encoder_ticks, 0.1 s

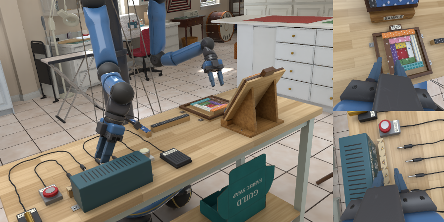R joints 31 30 68 -27 -88 69, 515 -588 82, -10 -46 -88, -98 20 0, 32. L joints 14 -12 124 25 -88 -44, 448 210 110, 48 -32 -82, -56 -83 0, 37. Torso joints 706. Camera 1307 -1098 585, -64 68 -36, 74 66 -8
2396,2384,2827,1746,1042,2839,32,2209,1914,3460,2336,1052,1549,37,706

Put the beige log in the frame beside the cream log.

2398,2386,2823,1747,1046,2837,32,2209,1914,3460,2336,1052,1549,37,706
